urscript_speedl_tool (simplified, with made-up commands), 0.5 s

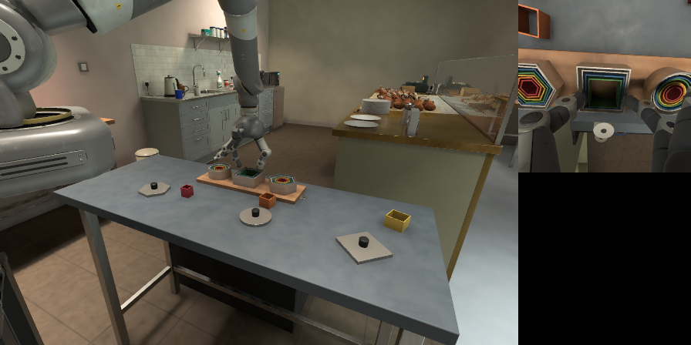R -36 335 907, -1 100 0, -90 -1 44, 61, tips 0 -43 176, 30 122 160, 0 41 178, -30 124 157. Base. Camera 1271, 0 38 93, 100 0 0

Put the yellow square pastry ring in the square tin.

speedl(in_tool([0.017, -0.165, -0.042, 0.05, -0.03, 0.55]), a=5)
rq_move(151)
set_thumb([0.000, 0.000, 0.000])
set_index([0.000, 0.000, -0.001])
set_middle([0.000, 0.000, 0.000])
set_ring([0.000, 0.000, 0.000])
set_base([0.000, 0.000, 0.000])
